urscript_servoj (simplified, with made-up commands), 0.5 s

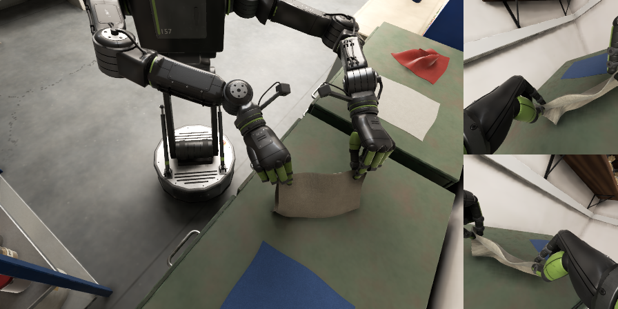R joints 93 -11 -99 58 -154 46 -78, 651 228 199, 46 41 -79, 85 6 53, 1, tips 16 28 124, 18 43 123, 6 45 63, -10 43 56, -22 42 51. L joints 64 68 -58 90 55 -31 37, 643 396 196, 53 -15 -83, -85 -6 -53, 0, tips 9 -41 123, 17 -51 125, 6 -45 63, -10 -43 56, -22 -42 51. Torso joints 437. Camera 886 39 683, -55 12 -83, 13 99 6
right: servoj([1.6198, -0.1966, -1.7335, 1.0065, -2.6882, 0.8012, -1.3673])
right: rq_move(253)
right: set_thumb([0.016, 0.028, 0.124])
right: set_index([0.018, 0.043, 0.123])
right: set_middle([0.006, 0.045, 0.063])
right: set_ring([-0.010, 0.043, 0.056])
right: set_little([-0.022, 0.042, 0.051])
left: servoj([1.1236, 1.1819, -1.0091, 1.5716, 0.9560, -0.5497, 0.6389])
left: rq_move(255)
left: set_thumb([0.009, -0.041, 0.123])
left: set_index([0.017, -0.051, 0.125])
left: set_middle([0.006, -0.045, 0.063])
left: set_ring([-0.010, -0.043, 0.056])
left: set_little([-0.022, -0.042, 0.051])
set_torso([0.437])

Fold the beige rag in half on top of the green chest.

right: servoj([1.5632, -0.1683, -1.6709, 1.0891, -2.7641, 0.8711, -1.3793])
right: rq_move(255)
right: set_thumb([0.016, 0.036, 0.122])
right: set_index([0.019, 0.037, 0.121])
right: set_little([-0.021, 0.042, 0.051])
left: servoj([1.0927, 1.2311, -1.0278, 1.6354, 0.9083, -0.5229, 0.7152])
left: set_thumb([0.017, -0.058, 0.116])
left: set_index([0.021, -0.033, 0.116])
left: set_little([-0.021, -0.042, 0.051])
